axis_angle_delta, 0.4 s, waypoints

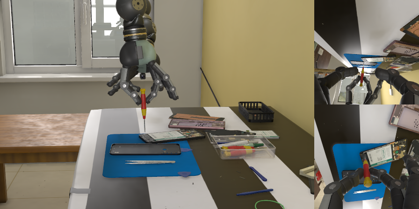R 338 96 805, 12 -11 -99, 99 12 11, 6, tips 0 -13 144, 23 78 145, 0 11 145, -23 78 145. L 349 270 789, 0 -71 -70, 100 0 0, 29, tips 0 24 129, 23 -102 129, 0 -23 131, -23 -103 129. Base. Camera 321 -1054 1051, 4 97 -22, 100 -4 0

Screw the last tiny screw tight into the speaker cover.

right position: 5.1 2.7 0.3; rotation: 0.01 0.05 -1.00 18.4; gripper: 0.0; thumb: 0.0 1.9 -0.9; index: 0.0 0.0 0.0; middle: 0.0 -2.9 -1.7; ring: 0.0 0.0 0.0
left position: -0.1 0.1 -0.1; rotation: 0.79 0.59 0.17 0.2; gripper: 3.0; thumb: 0.0 0.0 0.0; index: 0.0 0.1 0.1; middle: 0.0 0.0 0.0; ring: 0.0 0.0 0.0
base: 0.0 0.0 0.0
